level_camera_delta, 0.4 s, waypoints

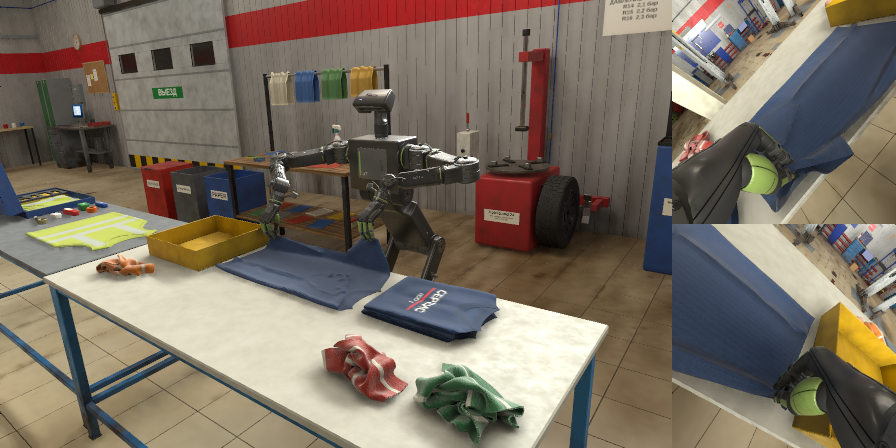R -315 666 2084, 9 99 11, -65 14 -74, 0, tips 15 41 125, 21 53 126, 4 52 126, -13 47 122, -27 49 110. L 81 606 1806, 0 100 1, 84 -1 55, 0, tips 15 -39 125, 22 -52 126, 5 -51 125, -12 -47 122, -27 -49 110. Base. Camera 729, -2 29 96, 100 6 0

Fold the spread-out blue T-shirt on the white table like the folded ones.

R485490485508500492500t506539479i498479490m501489494r500500500l500500500 L460480450500489500500t505462480i496523489m500510494r500500500l500500500 B500500500
